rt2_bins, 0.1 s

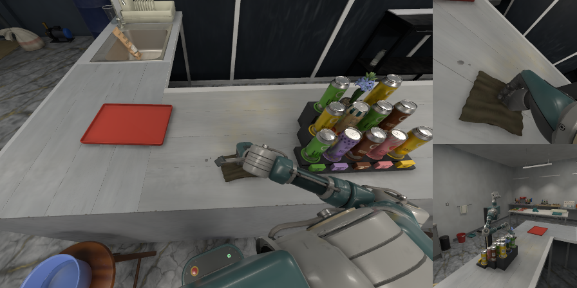R 389 -226 18, 1 -1 -100, 95 -30 1, 0, tips 15 49 122, 24 46 124, 4 43 123, -10 43 56, -22 42 51. Base. Head -20 54. Camera 118 -29 592, 55 -20 -81, -34 -94 0

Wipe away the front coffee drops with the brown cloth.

0 138 138 128 128 128 128 255 128 128 128 128 128 128 128 128 128 128 128 128 128 128 128 128 128 128 128 128
